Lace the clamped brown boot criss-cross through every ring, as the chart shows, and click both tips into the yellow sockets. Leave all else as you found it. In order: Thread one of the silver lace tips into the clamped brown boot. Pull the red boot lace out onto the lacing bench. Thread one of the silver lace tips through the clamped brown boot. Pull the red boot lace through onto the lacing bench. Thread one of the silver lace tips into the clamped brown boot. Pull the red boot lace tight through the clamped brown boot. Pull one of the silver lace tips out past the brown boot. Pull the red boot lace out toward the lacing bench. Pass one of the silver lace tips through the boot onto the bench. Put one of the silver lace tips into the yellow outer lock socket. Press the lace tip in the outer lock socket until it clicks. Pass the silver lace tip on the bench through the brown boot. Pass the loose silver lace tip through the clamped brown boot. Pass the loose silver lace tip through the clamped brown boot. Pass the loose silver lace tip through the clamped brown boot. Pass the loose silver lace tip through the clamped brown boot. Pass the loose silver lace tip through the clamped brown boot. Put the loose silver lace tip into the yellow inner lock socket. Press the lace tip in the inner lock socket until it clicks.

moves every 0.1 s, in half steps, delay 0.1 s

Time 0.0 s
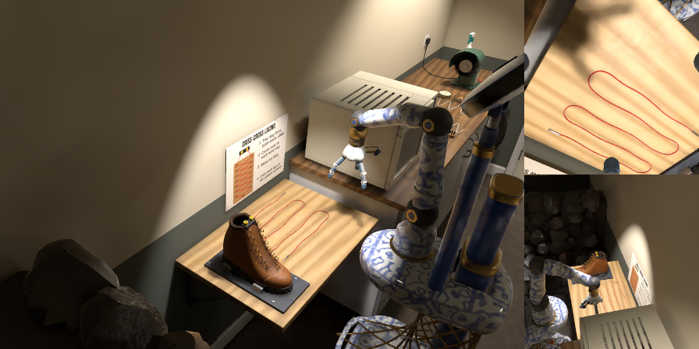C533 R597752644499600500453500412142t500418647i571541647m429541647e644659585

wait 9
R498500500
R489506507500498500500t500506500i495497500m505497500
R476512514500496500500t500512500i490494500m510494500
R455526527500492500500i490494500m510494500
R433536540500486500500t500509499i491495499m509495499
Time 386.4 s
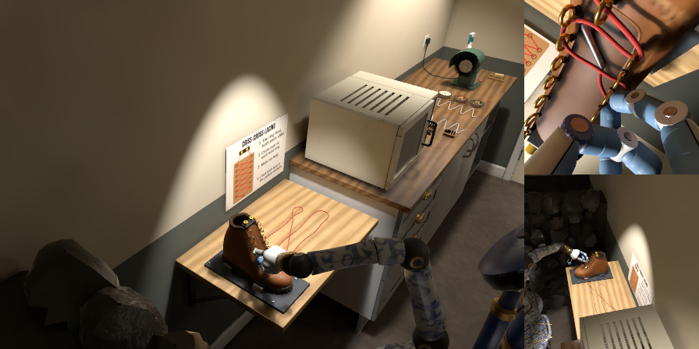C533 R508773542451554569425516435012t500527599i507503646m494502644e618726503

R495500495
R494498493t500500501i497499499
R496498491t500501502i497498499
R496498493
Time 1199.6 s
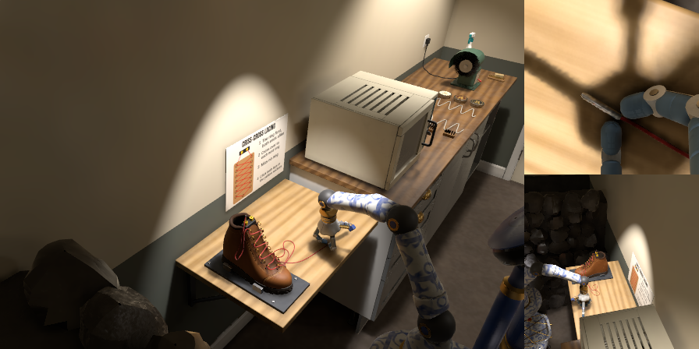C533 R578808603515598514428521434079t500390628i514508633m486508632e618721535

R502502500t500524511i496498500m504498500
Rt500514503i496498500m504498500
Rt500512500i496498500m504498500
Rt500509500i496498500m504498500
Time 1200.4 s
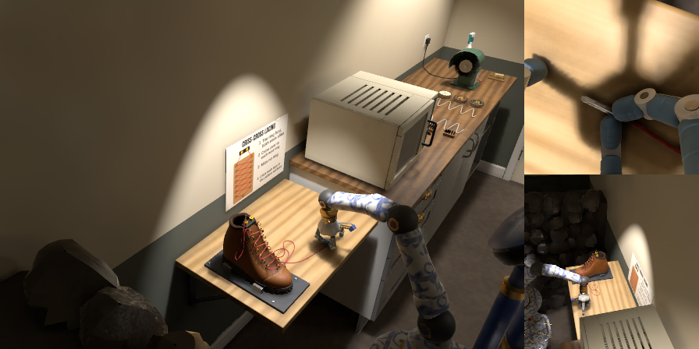C533 R579808603515598514428521434043t500433647i509505632m491505632e618721535

Rt500495500i498499499m501499499
Rt500501502i495497497m505497497
Rt500509502i491495493m509495493
Rt500515503i488494491m512494491
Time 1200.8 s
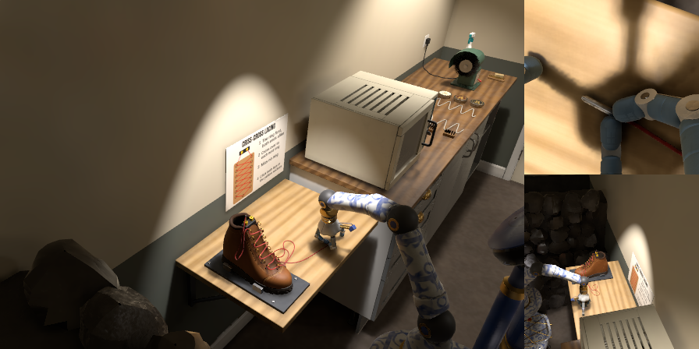C533 R579808603515598514428521434045t500429647i509504632m491504632e618721535

hold
hold
hold
hold
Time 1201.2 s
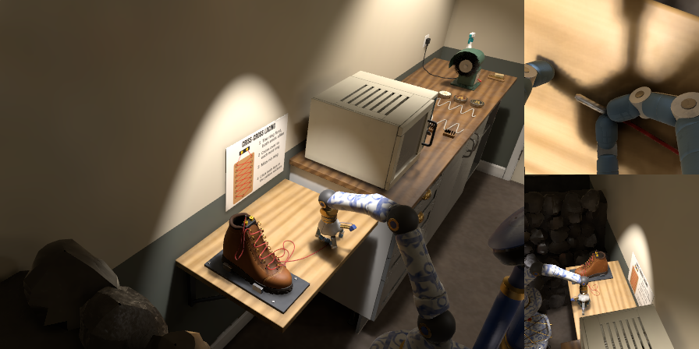C533 R579808604516598514428521434037t500438649i508500631m491500631e618721535

R498504499499500502500
Rt500502501
Rt500487497i493499496m507499496
Rt500486496
Rt500486495
Rt500486494
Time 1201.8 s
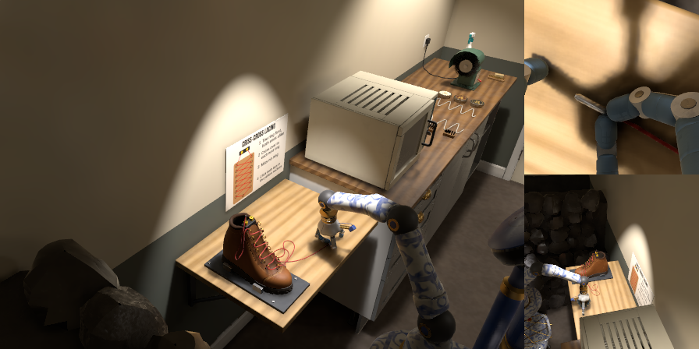C533 R579809603515598514428521434043t500429647i508500631m491500631e618721535

Rt500486494
Rt500485493i494499496m506499496
Rt500488494
Rt500495497
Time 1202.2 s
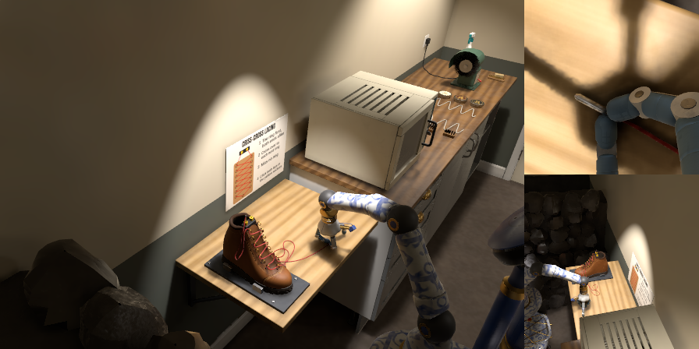C533 R579809603515598514428520434054t500413640i508500631m491500631e618721535

hold
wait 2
R500494500
R500488500
R500480500
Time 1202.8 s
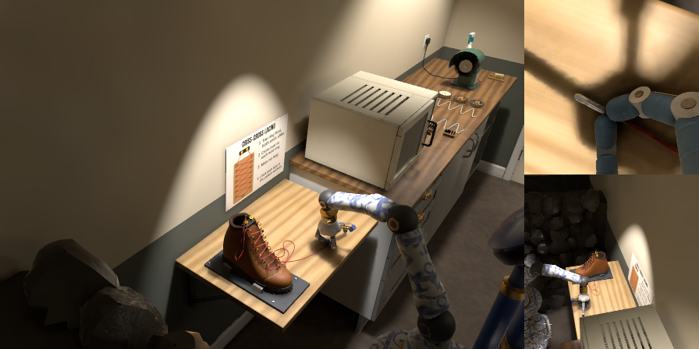C533 R579808603515598514428520434057t500408637i508500631m491500631e618721535

R500476500
R500466500
R500458500
R500462500
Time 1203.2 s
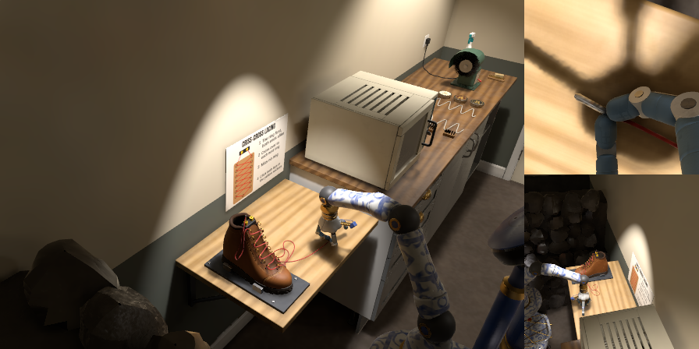C533 R579803603515598514428520434057t500408637i508500631m491500631e619720534

R502474500
R502486500
R500494502
hold
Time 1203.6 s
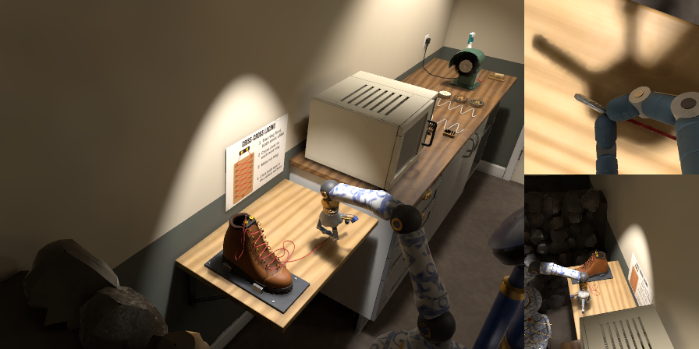C533 R579797603515598514428520434057t500408637i508500630m491500631e620719533

hold
hold
hold
hold
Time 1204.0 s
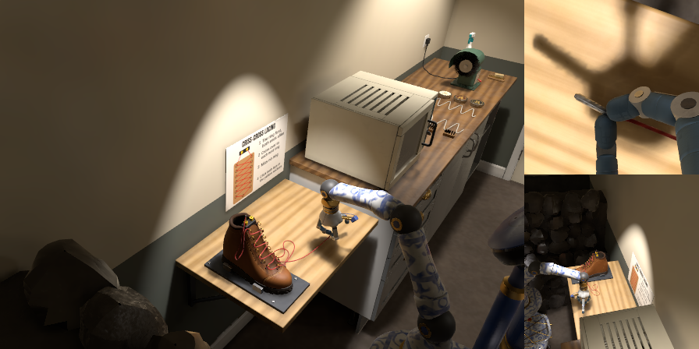C533 R579797603515598514428520434057t500408637i508500630m491500631e620719533

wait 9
R500498500
R496488499500498502500
R493472497499496504500
R487446497498494509500
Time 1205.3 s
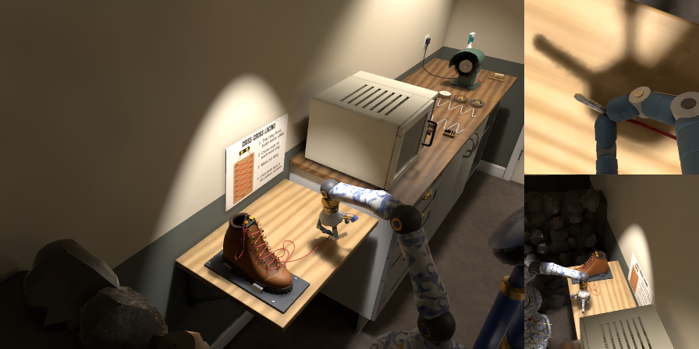C533 R579796603514598514428520433057t500408637i508500630m491500631e620719533

R481422498497490513500
R477404497495488515500
R474396496496486517500
R472394496498486519500
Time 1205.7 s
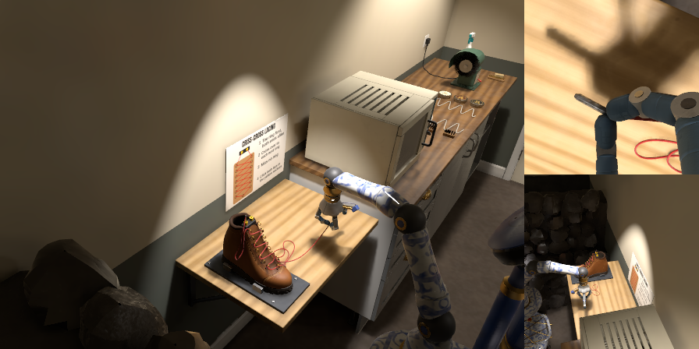C533 R575782603506599513431513428057t500408637i508500630m491500631e622717532

R470394495498486519500
R468396493501486520500
R462398488505488521500
R456400479510492524500
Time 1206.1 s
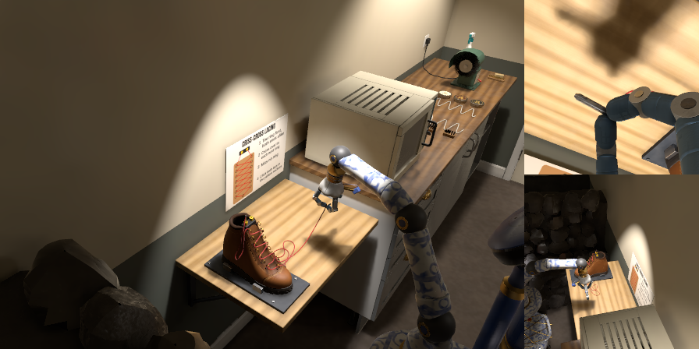C533 R568760602491599512438504422057t500408637i508500630m491500631e623717532

R446402471514494525500
R441404467519496528500
R436408464519498530500
R435408460521500530500
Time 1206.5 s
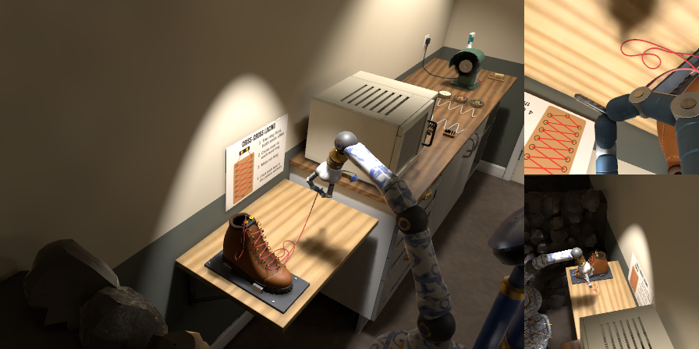C533 R557739596473594520442501419057t500408637i508500630m491500631e623715528

R433410458521500530500
R431416452521500530500
R430426446519500528500
R425438435518500525500
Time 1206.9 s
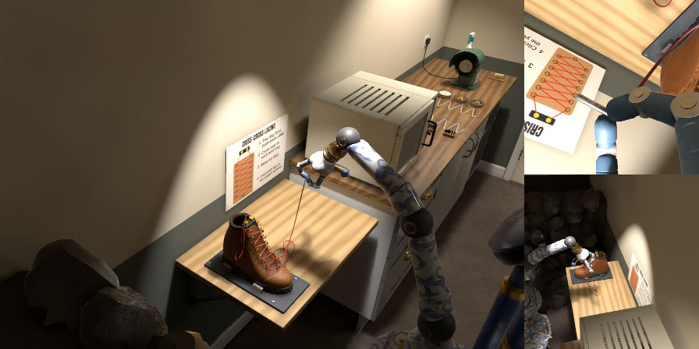C533 R543720588454582533441500419057t500408637i508500630m491500630e623711520

R423448426518500523500
R424458419515500521500
R423464415513500520500
R422468413512500518500
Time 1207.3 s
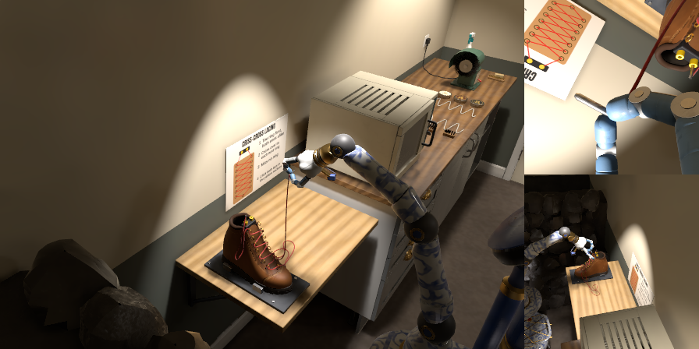C533 R527709573442569543441500419057t500408637i508500630m491500630e623708511

R422470413512498518500
R424478411512498518500
R423492409512500516500
R425506407509500512500
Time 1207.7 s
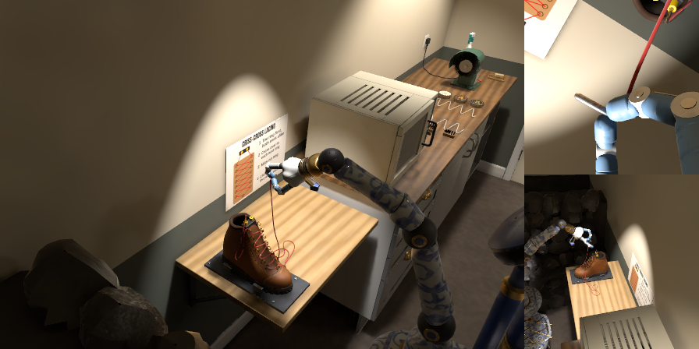C533 R511702555434558548441500419057t500408637i508500630m491500630e619708504

R427520408507500511500
R430530410506500509500
R431538407506498507500
R433542407504498507500
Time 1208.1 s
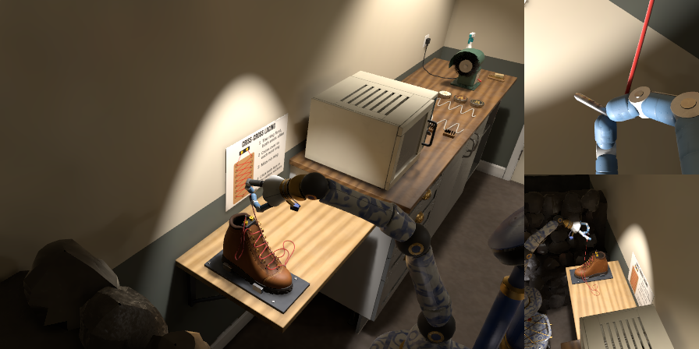C533 R496706535430550551441500419057t500408637i508500630m491500630e613710498

R434542409504500507500
R436548412503500505500
R438558418503500503500
R444566429503498503500
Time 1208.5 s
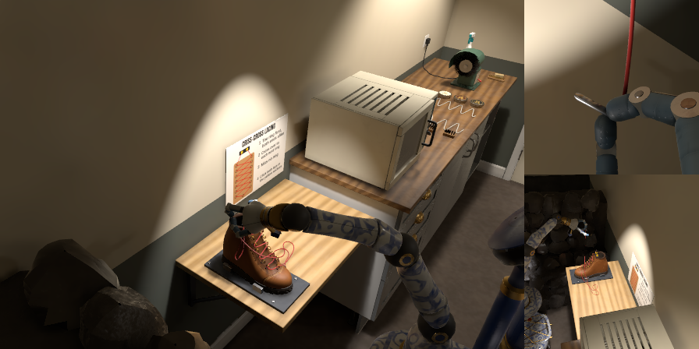C533 R482715516428546552441500419057t500408637i508500630m491500630e603714491

R448574434
R454580443
R455586447
R458588450
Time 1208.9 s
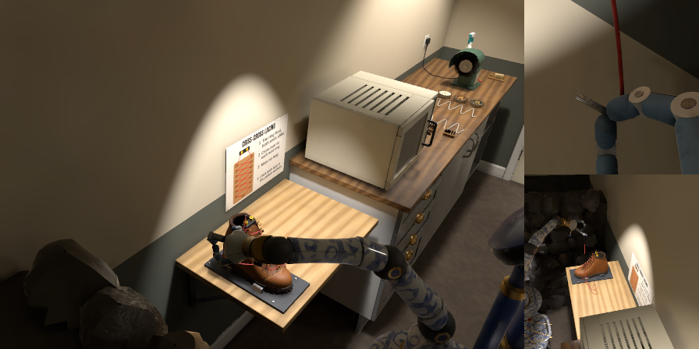C533 R471730502427544552442500419057t500408637i508500630m491500630e595720485

R458588452500500502500
R463586457
R471580464
R477574472
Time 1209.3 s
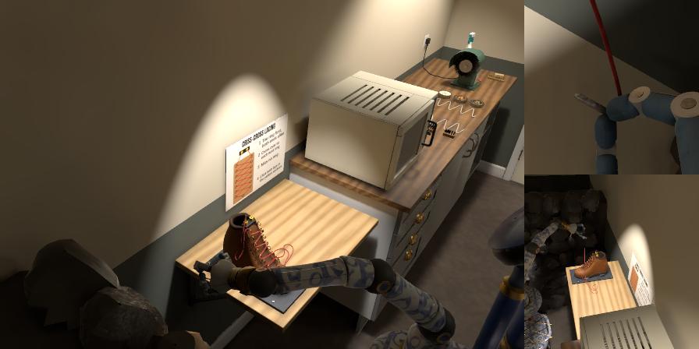C533 R463748492427544553441500419057t500408637i508500630m491500630e587728479

R481570480e478526493
R483570481
R486570485
R486570485
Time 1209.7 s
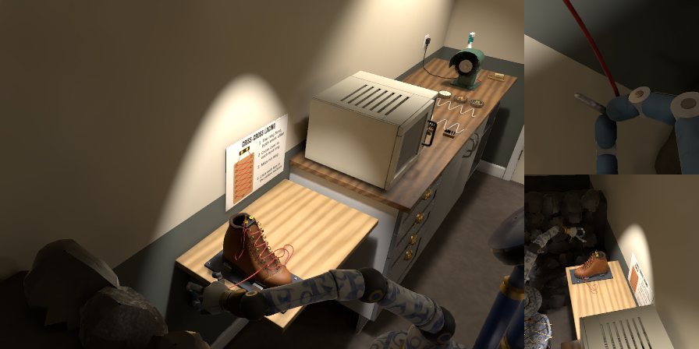C533 R459764488427544553441500419057t500408637i508500630m491500630e582734477

R487566487
R489554490
R494536493
R497516497
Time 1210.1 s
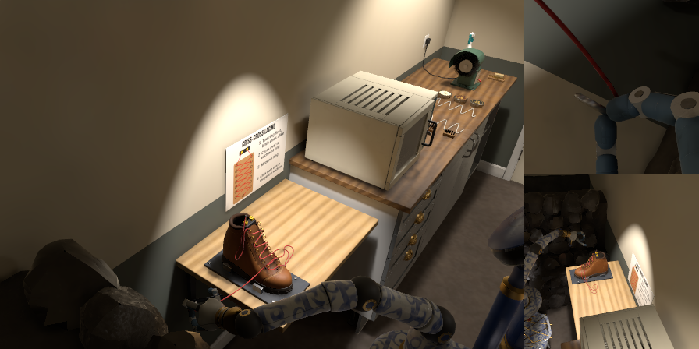C533 R456777485427544553441500419057t500408637i508500630m491500630e579739474

hold
hold
hold
hold
hold
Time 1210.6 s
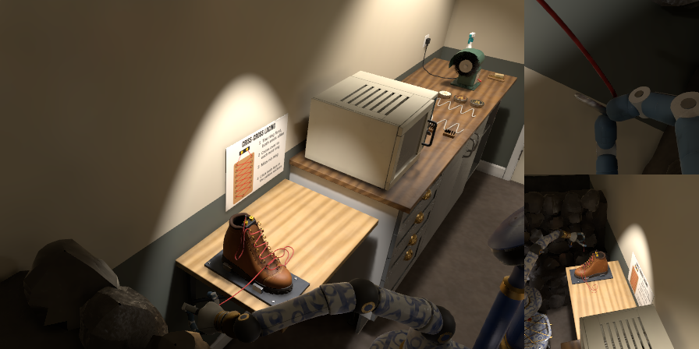C533 R455779484427544553441500419057t500408637i508500630m491500630e578740474

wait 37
R510500508499502496500
R523498517498504492500
R541494534496508484500
R556492547495512479500
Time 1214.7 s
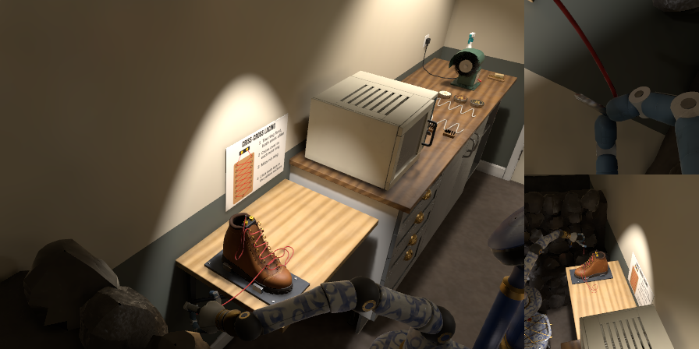C533 R458779486429546553440501420057t500408637i508500630m491500630e579739475

R569492560494516473500
R574492563495516470500
R575492565495518470500
R575492565495520470500
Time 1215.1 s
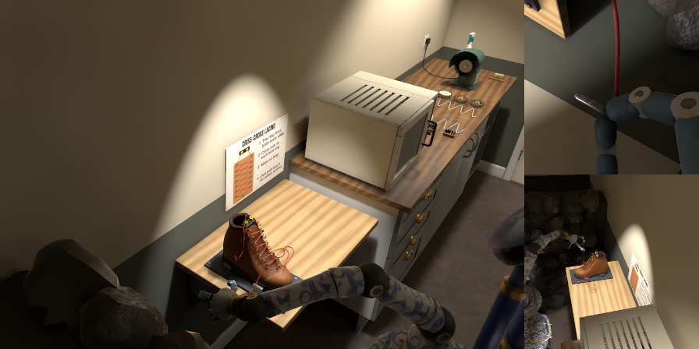C533 R471778497443559557434509425057t500408637i508500630m491500630e585730481

R577494564495520470500
R576494562497518470500
R570496562498518472500
R561498560498516476500
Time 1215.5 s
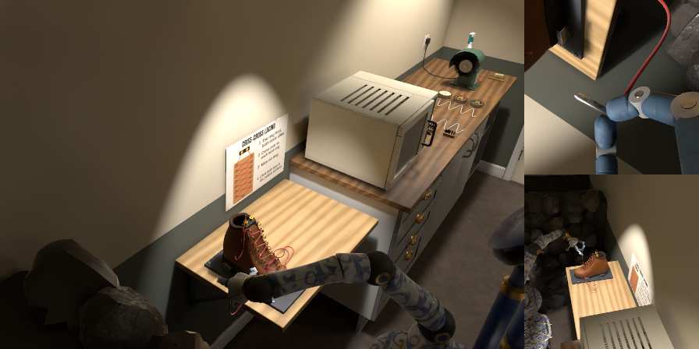C533 R487777510463569562428521434057t500408637i508500630m491500630e589725486

R547502553498510484500
R536504547500506492500
R526508543501504496500
R523510544
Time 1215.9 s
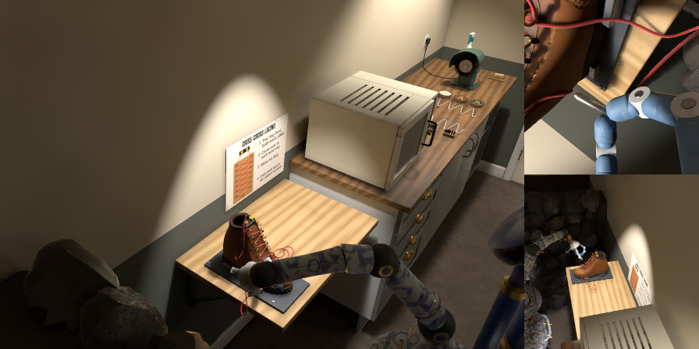C533 R498778521476573564426529439057t500408637i508500630m491500630e592722491

R521510544
R520510543
R517508537
R513506530
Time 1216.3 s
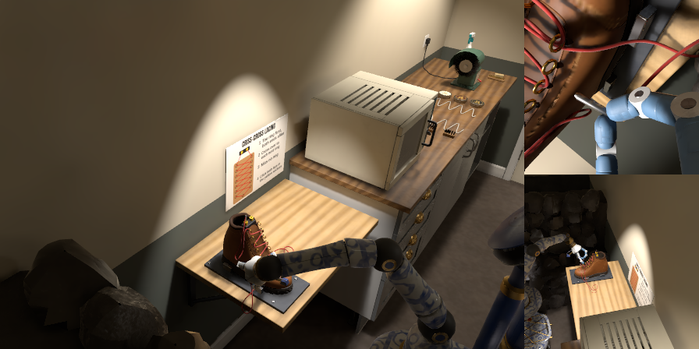C533 R502780530478573564426530440057t500408637i508500630m491500630e596719494

R508504517
hold
hold
hold
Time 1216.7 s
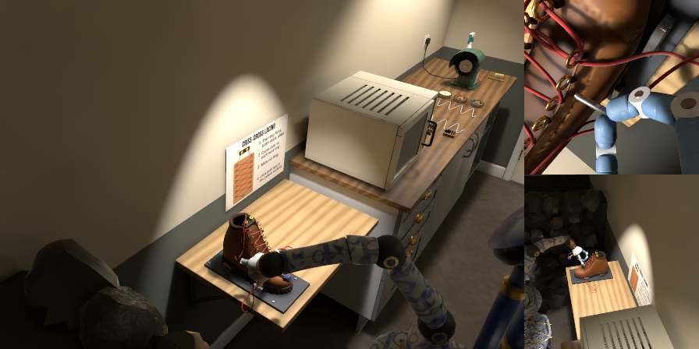C533 R504781534478573564426530440057t500408637i508500630m491500630e597718495

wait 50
R502500501
R505502505500498498500
R508502506
R507502504
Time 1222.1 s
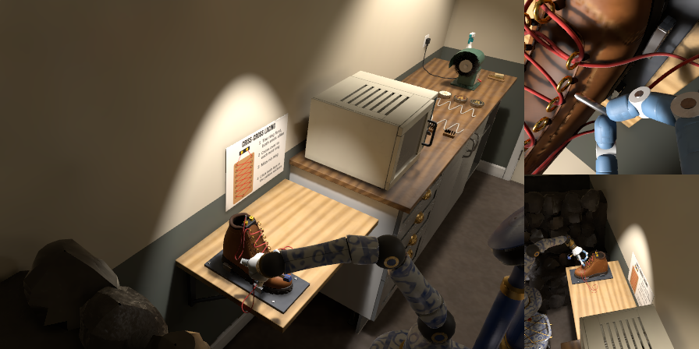C533 R504781535478574564427530439057t500408637i508500630m491500631e597718495

hold
hold
R500500502
hold
hold
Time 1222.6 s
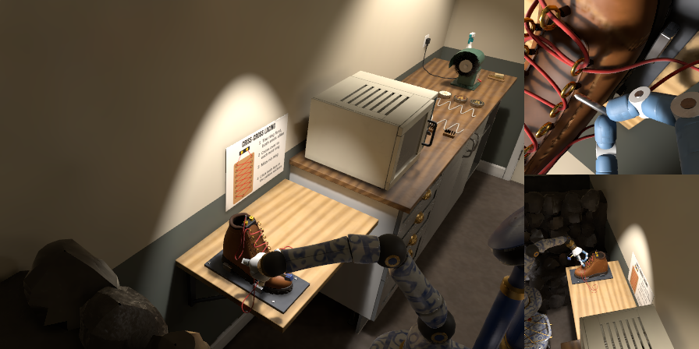C533 R505781535478574564427531439057t500408637i508500630m491500631e598718496

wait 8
R503500503
R508498506
R508498508
R508496508
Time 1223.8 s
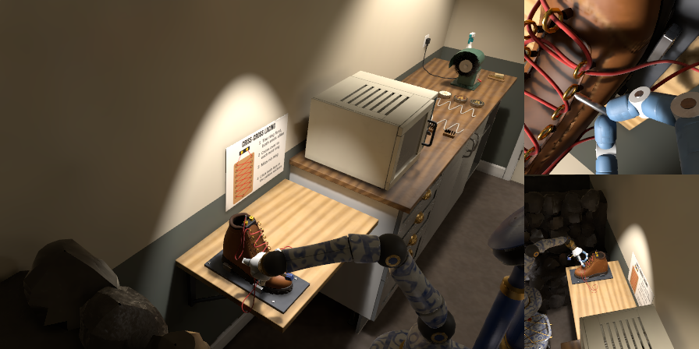C533 R506782536478574564427531439057t500408637i508500630m491500631e599717496

R508496508
R508496508
R508498506
R505498505
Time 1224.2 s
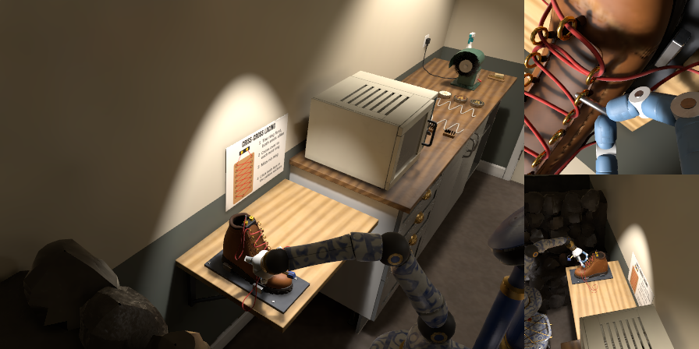C533 R507781538478574564427531439057t500408637i508500631m491500631e600716496

hold
hold
R500500500
hold
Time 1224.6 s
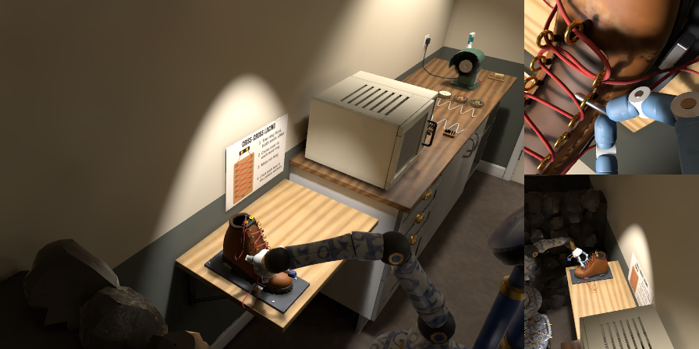C533 R508781539478574564427531439057t500408637i508500631m491500631e601716496

R502500501
R505500503
R505498505499498502500
R508498506
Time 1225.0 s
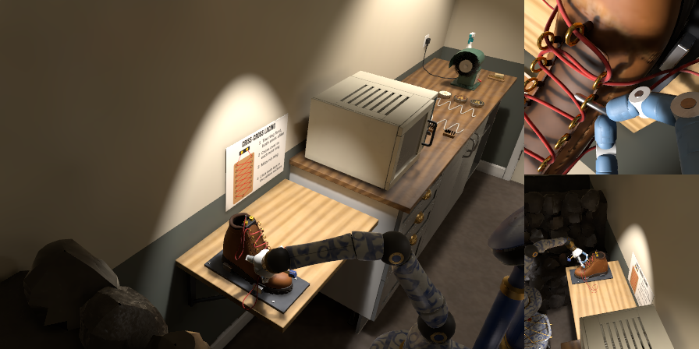C533 R508781539478574564427531439057t500408637i508500630m491500631e601716496

R508498508499498502500
R506498509496498501500
R506500507496498501500
R505500503
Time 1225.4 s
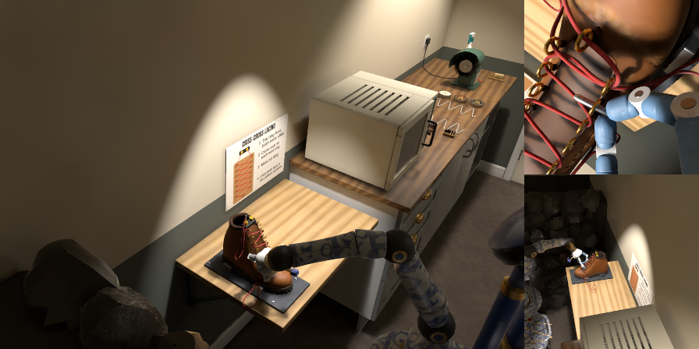C533 R509781540475574562428528437057t500408637i508500630m491500631e603714497

hold
hold
hold
hold
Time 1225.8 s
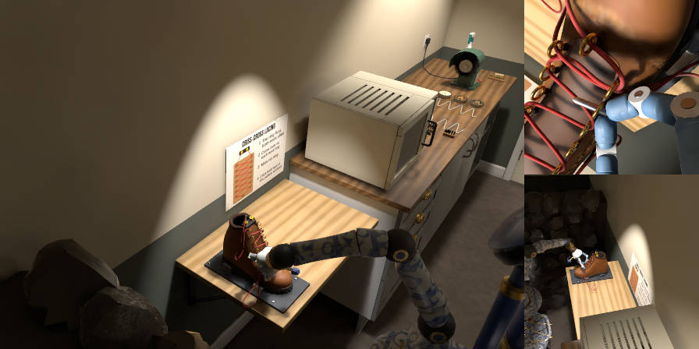C533 R510781541475575561428528437057t500408637i508499630m491500630e604714498

hold
hold
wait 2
R500498500505504497500t500497499i495500497m505499497
R502498500509506496500t500499500i498500499m502500499
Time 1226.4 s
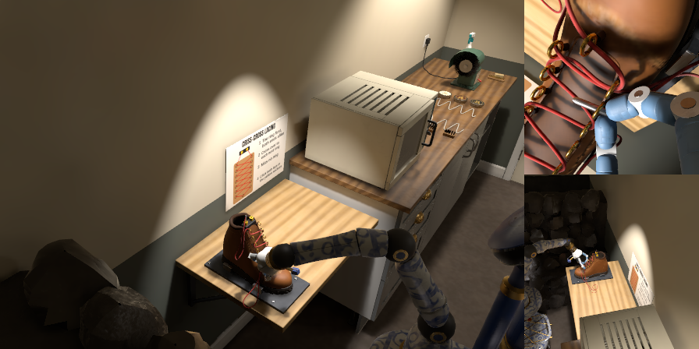C533 R510781541475575561428528437057t500408637i508499630m491500630e604714498

R502500500509508494500i501500500m499500500
R502498500509510494500i501501500m499501500
R500496498511510493500t500499500i502501500m498501500
R501494496511508493500t500499500i502502500m498502500
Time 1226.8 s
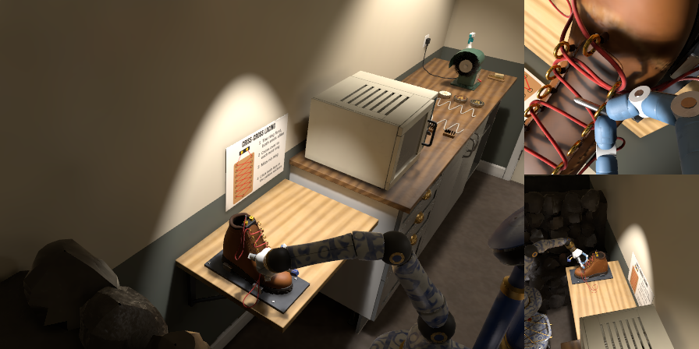C533 R510780541481572567426534443059t500406637i509499631m490500631e601716496

R503492495507506494500t500502503i506505501m494505501
R504490491503504497500t500507506i515512501m485512501
R506486488501502498500t500509507i524517511m476517512
R505482485501500498500t500509506i529520515m470520515
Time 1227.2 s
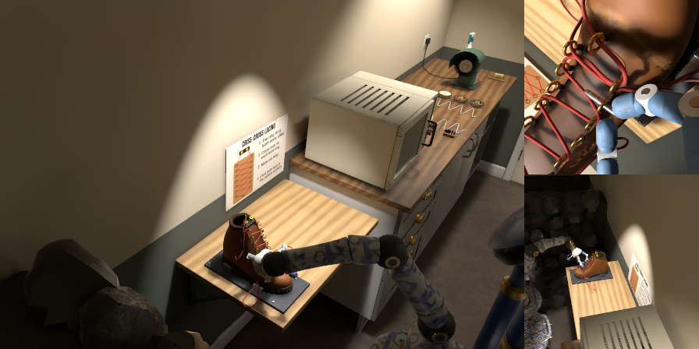C533 R511779540487569571425540448066t500408640i515504631m485505631e598718494

R505484485504494493500t500506504i529519513m469520513
R505488486509488486500i531520507m468520506
R504494493512484481500t500502501i526516502m474516501
R501496496513482478500i519512500
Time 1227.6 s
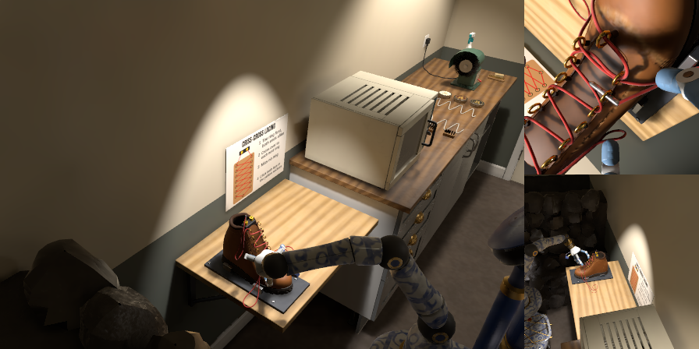C533 R512776537488567573429546446115t500416646i548527647m449528647e599717493

R501498496513482478500m492505499
R503498493513484478500
R503498495513484476500
R501500496514484474500
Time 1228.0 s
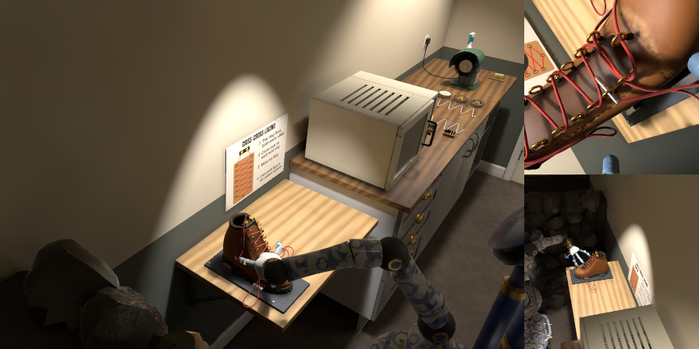C533 R513775536488561578444561444142t500418646i567539647m432538646e599717492

R501498494514482472500
R503498493514482472500e496504501
R503498495514482472500
R503500495514484472500
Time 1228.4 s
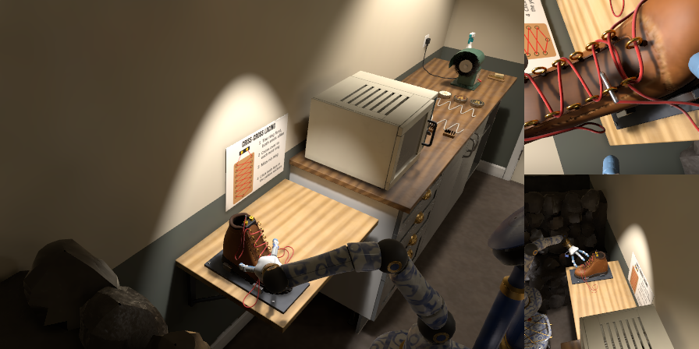C533 R513774535489556582465575445142t500418646i567539647m432539646e598718491

R503498493514486472500
R503498493514486472500
R501498496516486472500
R501500494516486472500
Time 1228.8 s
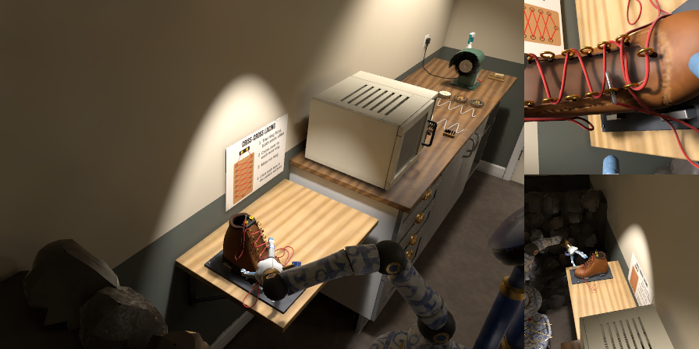C533 R514774534490549587487586450142t500418646i567539647m432539646e596719490

R503500493514486472500
R503498495514486470500
R503498495512488473500
R501498496513492474500
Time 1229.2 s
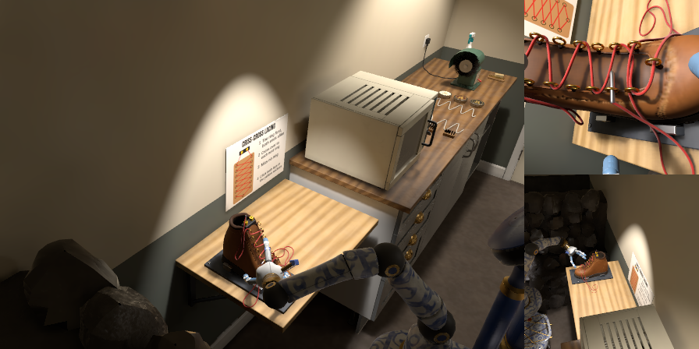C533 R514774533490541591511591460142t500418646i567539647m432539646e595720488

R501498496511492475500
R501498496511492477500
R503500497510492479500
R501500498508494482500
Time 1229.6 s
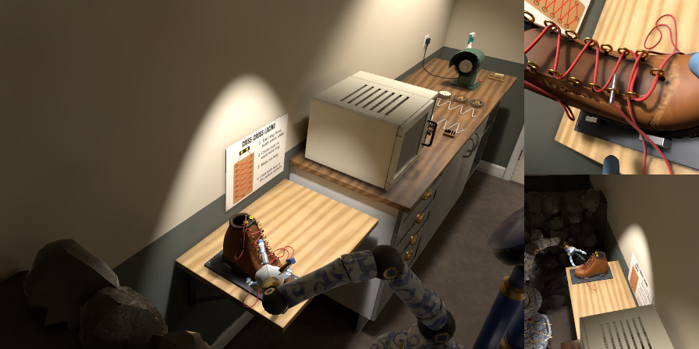C533 R514773532491535593529590469142t500418646i567539647m432539646e594721487

Rt500502500
Rt500503500
Rt500504500
hold
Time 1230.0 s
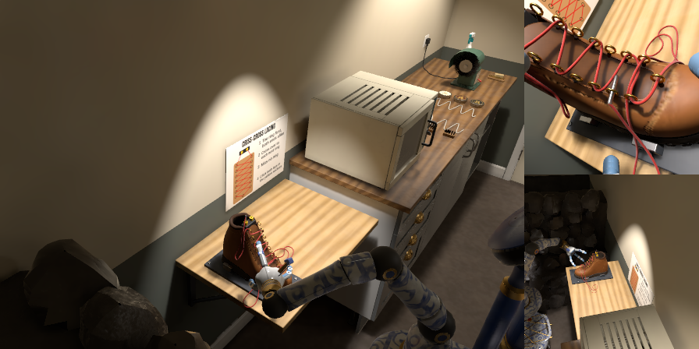C533 R514773532491533594538589473140t500421646i567539647m432539646e593721487

Rt500500499i498499499m503499500
Rt500512504i490494503m510495503
Rt500514504i490494503m510495503
Rt500514504i490494503m510494503
Rt500515503i490494502m510494502
Rt500515502i490494501m510494501
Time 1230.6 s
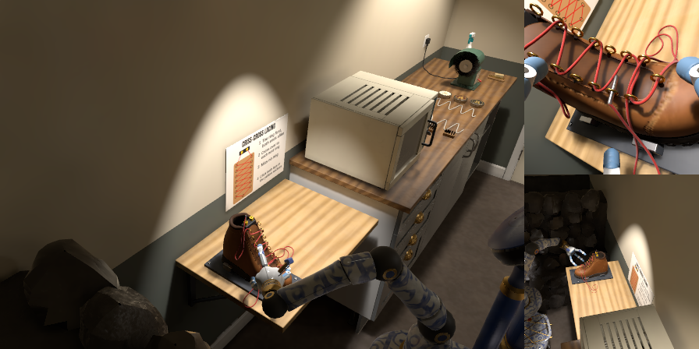C533 R514773532491533594537589473118t500434650i558533649m441534649e593721487

Rt500515502i490494501m510494501
Rt500515501i490494501m510494501
Rt500515500i490494500m510494500
Rt500515499i490494500m510494500
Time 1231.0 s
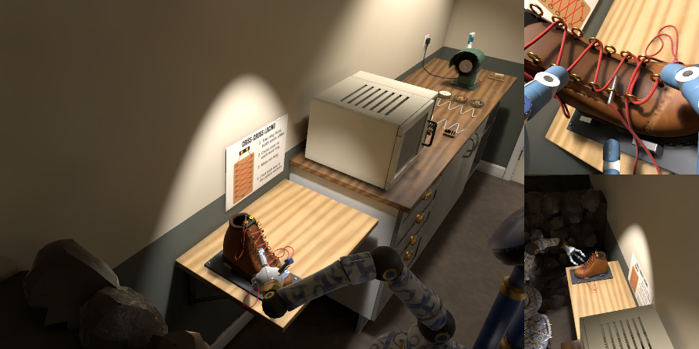C533 R514773532491533594537589473089t500451653i547527651m453527651e593721487

Rt500516498i490494499m510494499
Rt500516497i490494499m510494499
Rt500516496i490495499m509495499
Rt500514496i498499499m503498499
